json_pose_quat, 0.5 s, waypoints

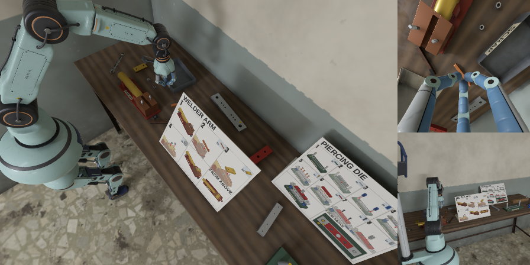R 534 -109 150, 3 1 -100, 99 15 3, 5, tips 0 -13 146, 9 4 146, -9 5 146. Base. Camera 213 -737 930, 32 36 -88, 81 -59 6
{"arm": {"position": [0.534, -0.109, 0.150], "rotation": [0.008, 0.651, 0.759, 0.014], "gripper": 0.005, "thumb": [0.000, -0.013, 0.146], "index": [0.009, 0.004, 0.146], "middle": [-0.009, 0.005, 0.146]}, "base": [0.000, 0.000, 0.000]}

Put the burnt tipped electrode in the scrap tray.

{"arm": {"position": [0.462, -0.192, 0.137], "rotation": [0.000, 0.463, 0.886, 0.005], "gripper": 0.029, "thumb": [0.000, -0.023, 0.147], "index": [0.020, 0.011, 0.146], "middle": [-0.020, 0.011, 0.146]}}
